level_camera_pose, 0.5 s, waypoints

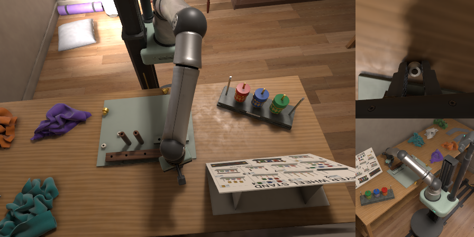R -54 819 214, 0 100 0, -93 0 -36, 20. Base. Camera 833, -6 88 47, 100 6 0
R486705304500600500407500464020 B500500500

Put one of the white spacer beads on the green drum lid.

R495691309500600500408500460009
